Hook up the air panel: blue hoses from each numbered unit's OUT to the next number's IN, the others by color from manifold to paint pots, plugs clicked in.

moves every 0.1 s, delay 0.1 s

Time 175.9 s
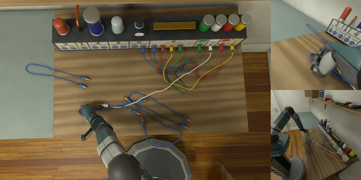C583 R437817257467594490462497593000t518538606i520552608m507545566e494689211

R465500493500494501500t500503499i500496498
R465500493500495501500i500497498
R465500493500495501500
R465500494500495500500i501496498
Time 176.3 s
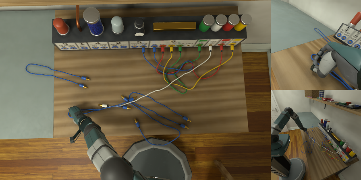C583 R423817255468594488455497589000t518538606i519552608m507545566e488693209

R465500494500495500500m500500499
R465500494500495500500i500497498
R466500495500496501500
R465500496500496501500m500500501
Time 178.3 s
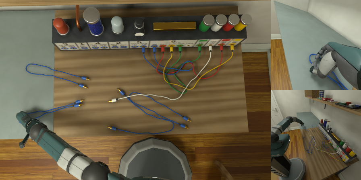C583 R367811247471594481438497578006t517531607i518563608m507543571e471720201

R501472500t499493501i499506500
R500477500t500497500
R500487500t500498500i500502500
R500495499
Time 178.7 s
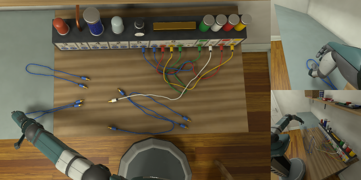C583 R367801248471594481438497578016t517525607i517569608m507544575e473714200

hold
hold
hold
Rt500497504i499503506
Rt501488513i498514514
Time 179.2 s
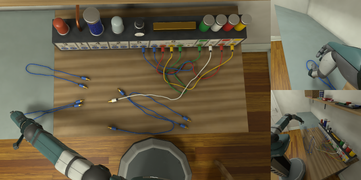C583 R367801247471594481438497578018t517524607i517571609m507544575e473714200

Rt500475517i498527516
Rt499469512i500530509
Rt499476504
Rt498488500i501509499
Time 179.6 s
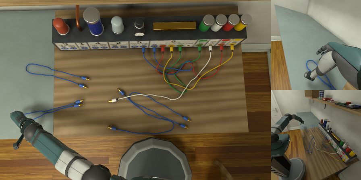C583 R367801247471594481438497578065t517493624i515603624m507544575e473714200

Rt498495499
hold
R502500501t500508501i500495502
R513499504500501500500t500512501i499488501
R528498507500503500500t500514501i499488501
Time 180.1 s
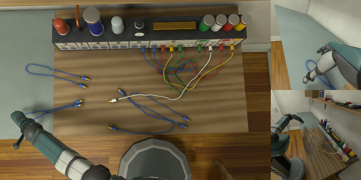C583 R369801248472594481438497579061t515496625i515599626m507544575e473712200

R545495511500505500500t500511500i500488500
R557493515500506500500t500511500i500489500
R563488516500507500500t500511500i500489500
R564485516500508500500t500512500i500489500
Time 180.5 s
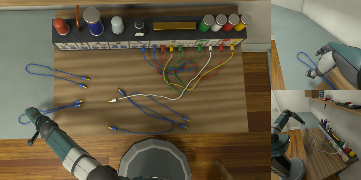C583 R390798253469594484445496583039t515510625i515584626m507544575e482695202

R564483517500508499500t500510500i500489500
R564484517500508499500t500509500i500488500
R565487517500509499500t500508500i500492500
R566490518500510499500t500508500i500494500
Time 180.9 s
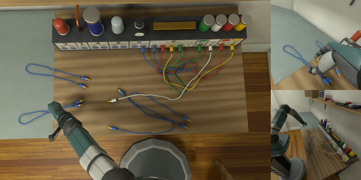C583 R416791260467594488455496589021t515521625i515571626m507544575e496680203

R566495518500511499500t500502499i500495499m500500499
R567500518500511499500t500505498i501490498m500500497
R566506518500511499500t500502499i500497499m499500500
R566510518500512499500t500506499i500496499m500500499
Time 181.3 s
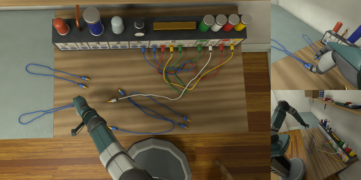C583 R443791267466594493470496595011t515527623i516563624m506544573e507673205

R566514518500513500500t501509499i501494499m500500497
R565517518500513500500t501509498i501492498
R561520517500512499500t499496501i499505501m500500502
R553523515500511499500t499493502m500499503
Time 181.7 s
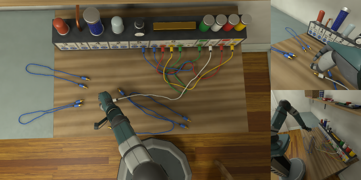C583 R469798274465594499487496599002t516534622i516558623m507544571e516673211

R536526510500507499500
R518525505m500500501
R506516503500501500500
hold
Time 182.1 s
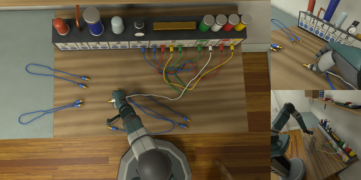C583 R478807276466594501494497600013t515527625i515566625m507543574e517678218

hold
hold
R501509500
R501518499
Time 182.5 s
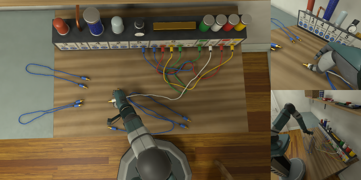C583 R478808276466594501494496600013t515527625i515566625m507543574e516679219

R500521499
R500517500t500504500i500497501
R500510500t501506499i501497500
Rt500503500i500497500
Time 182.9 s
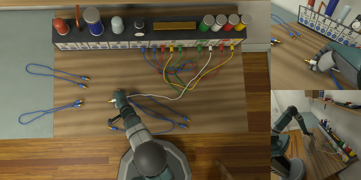C583 R478815276466594501494496600010t516529624i515565626m507543574e515684222

Rt500507498i501494498
R500502501500501501500t500513497i501489497m500500497
R501503500500507507500t501516495i502487495
R503503499500514515500t500511497i501491497m500500497
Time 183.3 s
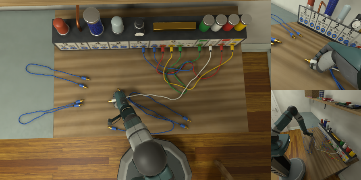C583 R478815276462593502498497600003t516534623i516560624m507544572e514685223

R504503498501519521500t500509498i501492498m500500497
R504504498502520525500t500507498i501493498m500500497
R504505498504517525500t500506498i501494498m500500497
R503504498504514522500i501492497m500500497
